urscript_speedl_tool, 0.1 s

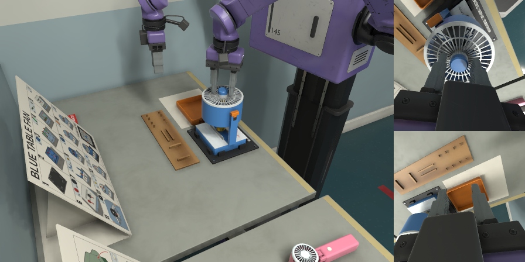R -124 461 936, 0 100 0, -21 0 98, 40. L 77 473 815, 0 100 0, 95 0 -32, 41. Base. Camera 668, 0 61 79, 100 0 0

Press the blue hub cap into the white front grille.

speedl(in_tool([0.000, 0.000, 0.000, 0.00, 0.00, 0.00]), a=5) # right
rq_move(146) # right
speedl(in_tool([0.000, 0.000, 0.000, 0.00, 0.00, 0.00]), a=5) # left
rq_move(93) # left
set_base([0.000, 0.000, 0.00])
